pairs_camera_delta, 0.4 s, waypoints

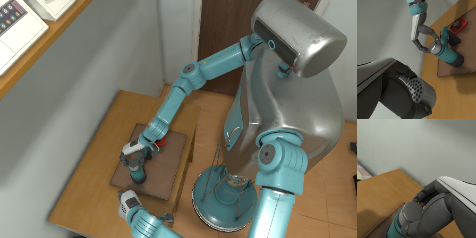R -198 194 993, -5 79 61, -100 -4 -3, 40, tips 15 16 124, 21 71 126, 4 70 126. L -178 318 813, -30 57 76, 47 79 -40, 49, tips 14 -15 124, 21 -78 125, 4 -79 125. Base. Camera 1107, 0 -57 -82

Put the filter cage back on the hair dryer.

R: position x=+0 y=-7 z=-7 rotation rx=+0.0 ry=+0.0 rz=+0.1 grip=+6 thumb thumb_x=+0 thumb_y=-3 thumb_z=+0 index index_x=+0 index_y=+3 index_z=+0 middle middle_x=+0 middle_y=+3 middle_z=+0 | L: position x=+0 y=-21 z=-4 rotation rx=+2.2 ry=-6.9 rz=-11.1 grip=-14 thumb thumb_x=+3 thumb_y=-44 thumb_z=-15 index index_x=+0 index_y=+28 index_z=-7 middle middle_x=+2 middle_y=+18 middle_z=-6 | base forward=+0 left=+0 turn_left=+0.0
